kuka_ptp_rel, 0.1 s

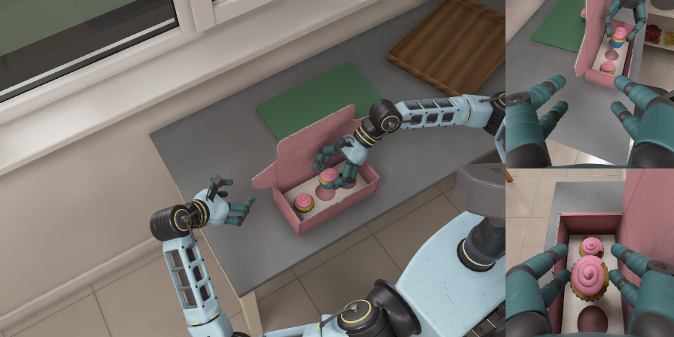R joints 69 47 -74 111 -82 52 -119, 452 1 914, 7 74 -67, 100 -9 0, 48, tips 19 -32 131, 19 32 131, -19 32 131, -19 -33 131. L joints 43 59 -16 96 -68 91 -140, 493 256 1021, 16 -76 -63, -98 -21 0, 55, tips 19 36 131, 19 -36 131, -19 -36 131, -19 36 131. Torso joints 615. Base. Camera 4 474 2031, 45 -25 -86, -58 -82 -6

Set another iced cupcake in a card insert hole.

R: PTP_REL {A1 -1.52, A2 -0.30, A3 -0.69, A4 -1.00, A5 -0.68, A6 -1.19, A7 -1.48}
R: GRIP(49.0)
